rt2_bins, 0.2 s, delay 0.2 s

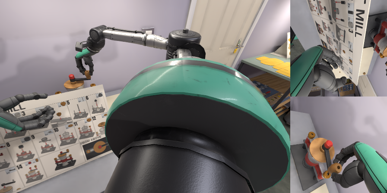R 480 -568 240, 2 -3 -100, 100 -9 2, 20, tips 14 27 124, 24 62 126, 6 62 125, -10 43 56, -22 42 51. L 418 -286 284, -27 -95 -17, 1 -18 98, 30, tips 15 -24 124, 21 -69 126, 4 -69 125, -12 -70 122, -28 -72 109. Base. Head -73 38. Camera 43 -83 565, 20 -76 -62, -96 -29 4

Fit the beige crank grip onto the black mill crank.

0 132 125 128 128 128 128 242 128 128 128 128 128 128 128 128 128 128 128 128 128 128 128 128 128 128 128 128 128 176 128 128 128 128 128 128 128 128 128 128 128 128 128 128 128 128 128 128 128 128
